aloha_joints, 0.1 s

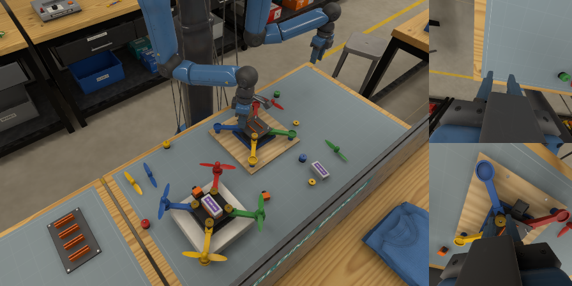R joints -35 -3 110 0 -107 167, 355 -22 882, 0 1 -100, -74 67 0, 24. L joints 67 -9 121 0 -112 -57, 191 480 910, 0 0 -100, 18 -98 0, 33. Torso joints 748. Base. Camera 984 -478 1720, -55 29 -78, 47 88 0
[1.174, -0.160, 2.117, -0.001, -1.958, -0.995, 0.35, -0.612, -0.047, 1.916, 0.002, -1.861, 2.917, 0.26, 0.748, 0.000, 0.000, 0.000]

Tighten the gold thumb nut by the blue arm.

[1.174, -0.160, 2.117, -0.001, -1.958, -0.995, 0.35, -0.611, -0.050, 1.918, 0.002, -1.861, 2.915, 0.42, 0.748, 0.000, 0.000, 0.000]
